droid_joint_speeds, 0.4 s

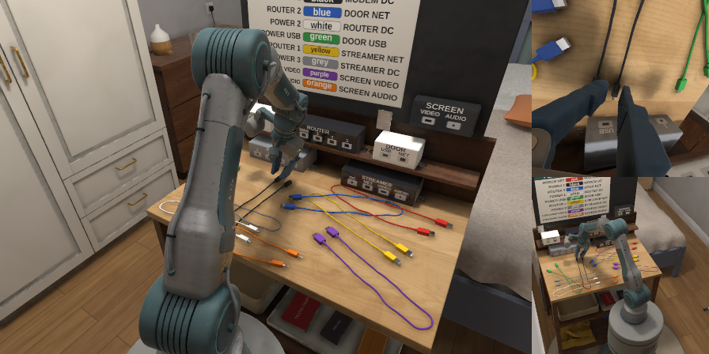R joints -5 31 97 18 46 9, 623 110 47, 12 23 -96, 25 93 26, 20. Torso joints 22. Base. Camera -217 -268 645, 74 37 -56, 42 -91 -5

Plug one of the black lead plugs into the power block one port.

[0.00, 0.11, 0.09, 0.23, -0.22, -0.26, 0.86, 0.000, 0.000, 0.000, 0.000]
